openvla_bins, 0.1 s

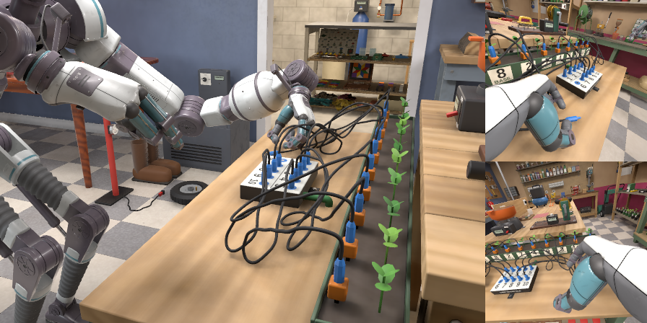R -147 -44 694, 39 52 76, 81 20 -56, 50, tips 21 9 154, 21 106 155, 9 55 93. L 101 -41 1158, -54 84 -4, -53 -31 79, 16, tips 24 -33 134, 25 -83 136, 9 -54 93. Base. Camera 409, 0 -93 -37

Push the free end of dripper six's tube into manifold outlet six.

128 128 128 128 128 128 107 128 128 128 128 128 128 128 128 128 126 132 128 128 128 128 34 128 128 128 128 128 128 128 128 128 128 128 128
